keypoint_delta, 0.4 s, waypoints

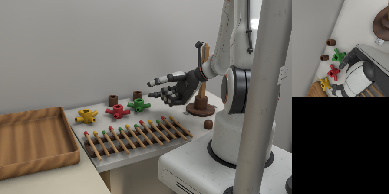R 35 487 1187, -98 16 -10, 7 81 58, 37, tips 21 26 176, 21 107 178, 9 62 105, -14 57 94, -31 55 84. Base. Camera 617, 1 40 92, 100 -2 0

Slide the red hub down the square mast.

R422477528539577432526550469t500500500i500500500m500500500r500500499l500500500 B500500500
